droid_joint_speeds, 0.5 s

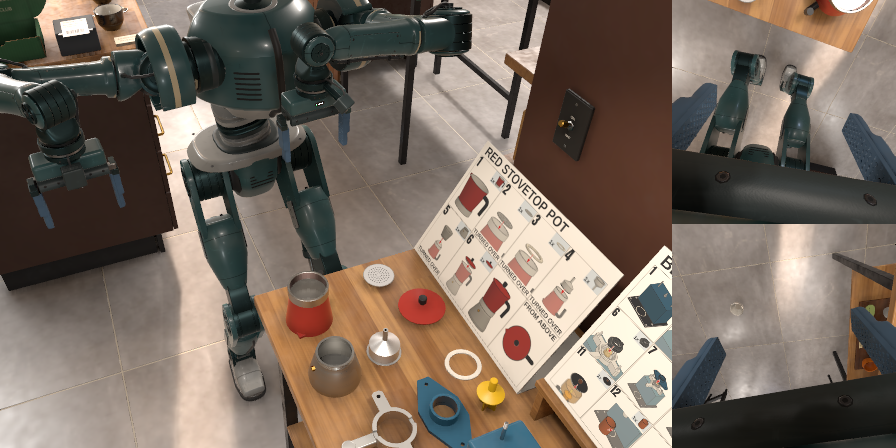R joints 28 99 -8 112 -75 106 -158, 322 -447 313, 0 0 -100, 0 100 0, 110. L joints 109 13 -82 102 -70 97 -89, 352 -18 326, 0 0 -100, 0 -100 0, 110. Torso joints 412. Base. Camera 1272 -455 1035, -66 35 -67, 46 89 0

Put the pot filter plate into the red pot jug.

[-0.01, 0.00, 0.01, 0.00, 0.00, 0.01, 0.01, 0.00, 0.00, 0.01, 0.00, 0.01, 0.00, 0.00, 0.00, 0.00, 0.000, 0.111, -0.142, -0.161]
